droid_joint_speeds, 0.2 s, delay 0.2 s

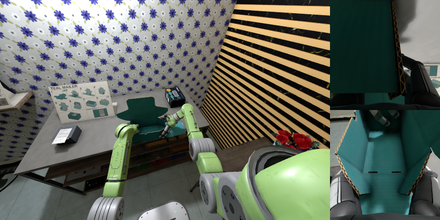R joints 13 17 44 27 88 -116 31, 602 -124 833, 7 76 -65, 100 -9 0, 126, tips 17 -73 146, 18 69 147, -18 64 150, -18 -66 149. L joints -16 -9 50 67 14 -79 -58, 644 74 854, 66 -5 -75, 10 100 2, 19, tips 18 18 147, 18 -18 147, -18 -18 147, -18 18 147. Torso joints 673. Base. Camera 113 -23 1523, 68 -20 -70, -28 -96 0

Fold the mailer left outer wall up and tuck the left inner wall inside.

[0.00, 0.00, 0.00, 0.00, 0.00, 0.00, 0.00, 0.11, 0.000, 0.000, 0.000, 0.000, 0.000, 0.000, 0.000, 0.000, 0.000, 0.000, 0.000, 0.000, 0.00, -0.20, -0.03, 0.29, -0.19, 0.40, -0.08, 0.86, 0.000, 0.000, 0.000, 0.000, 0.000, 0.000, 0.000, 0.000, 0.000, 0.000, 0.000, 0.000, 0.000, 0.000, 0.000, 0.00]
